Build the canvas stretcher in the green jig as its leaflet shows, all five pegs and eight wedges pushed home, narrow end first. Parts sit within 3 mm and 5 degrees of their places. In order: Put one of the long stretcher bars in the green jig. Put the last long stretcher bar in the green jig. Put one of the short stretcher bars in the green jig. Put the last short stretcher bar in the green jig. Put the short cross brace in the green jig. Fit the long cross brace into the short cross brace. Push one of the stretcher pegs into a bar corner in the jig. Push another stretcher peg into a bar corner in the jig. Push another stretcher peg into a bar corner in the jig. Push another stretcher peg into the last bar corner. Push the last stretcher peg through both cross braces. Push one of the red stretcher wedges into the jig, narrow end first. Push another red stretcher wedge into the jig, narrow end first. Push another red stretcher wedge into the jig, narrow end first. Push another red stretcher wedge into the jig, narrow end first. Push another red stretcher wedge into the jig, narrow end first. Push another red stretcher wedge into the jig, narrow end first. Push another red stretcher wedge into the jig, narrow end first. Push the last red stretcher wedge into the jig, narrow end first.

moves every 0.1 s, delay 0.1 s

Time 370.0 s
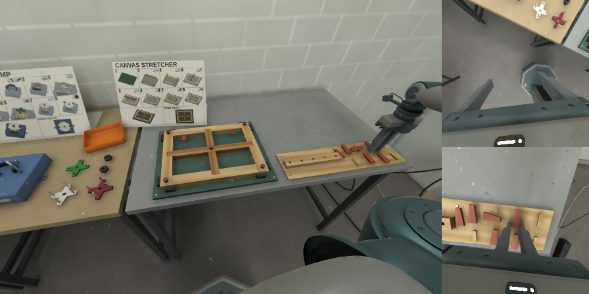C546 R664640381500600499599500514022e651551300 L371569251500600500575500566128e340542182 E475546

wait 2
R500483499
R498469499500499500500
R491461498501496500500
R480465496502491500500
R463477495502483500500
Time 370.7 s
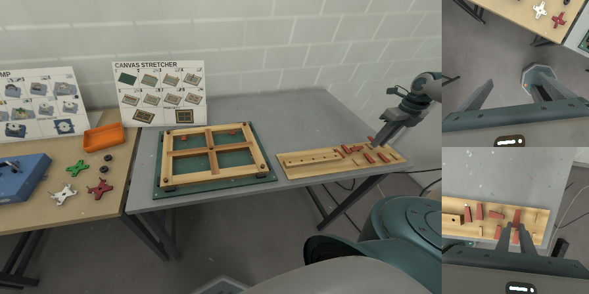C546 R662631381500600500599500517022e652550298 L371569251500600500575500566128e340542182 E475546

R447488493503476501500
R436496493503471500500e504500489
R433498492503470500500
R432499492503469500500
R432499491503469500500
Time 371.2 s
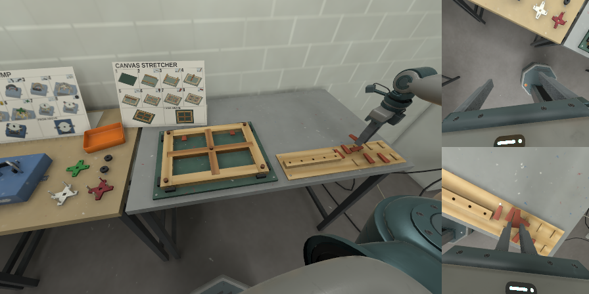C546 R639627379500600505586498552022e654549293 L371570251500600500575500566128e340542182 E475546

R431499492503469500500
R432499492503469499500
R432500492503469499500
R432499492504470499500
R432499492504470499500
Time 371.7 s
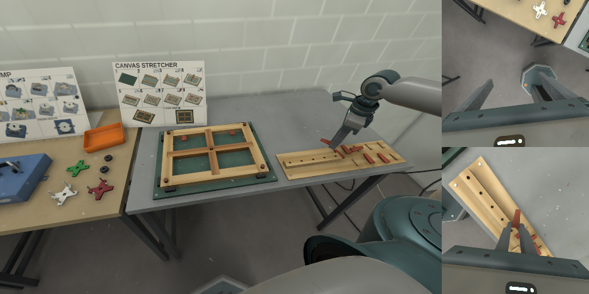C546 R609628376499600509553493585022e653549296 L371570251500600500575500566128e340542182 E475546

R433499491504470498500
R433499492504469497500
R432499492504469497500
R432499492504470497500
R433499492504470497500
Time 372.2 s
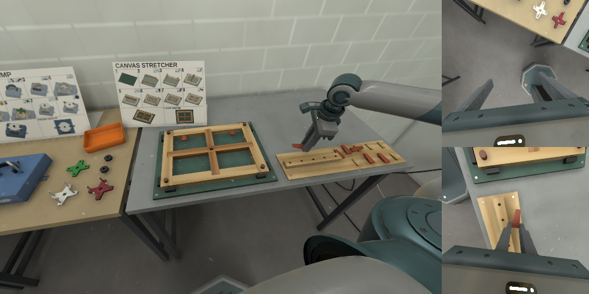C546 R580628373498599515510486598022e648553308 L371570251500600500575500566128e340542182 E475546

R433499492504470496500
R433499492504470496500
R433499492504470495500e462514550
R433499492504470495500e456511551
R433499492504470495500e450509551
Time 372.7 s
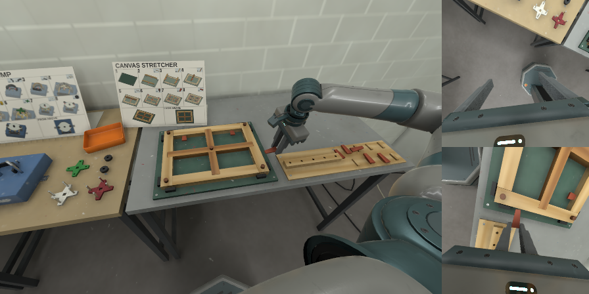C546 R551627370497598519464481591022e636559328 L371570250500600500575500566128e341542182 E475546

R433498492504470495500
R433498492504470495500
R433499492505470494500
R433499492505470494500
R433499492505470493500
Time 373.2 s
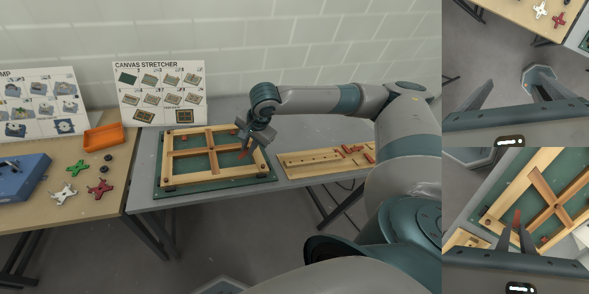C546 R522627367496597524426481565022e613563349 L371569250500600500575500566128e341542182 E475546

R433499492505471493500
R433499492505471493500e427499529
R433498492505471493500
R434498492505471492500
R434499492505471492500
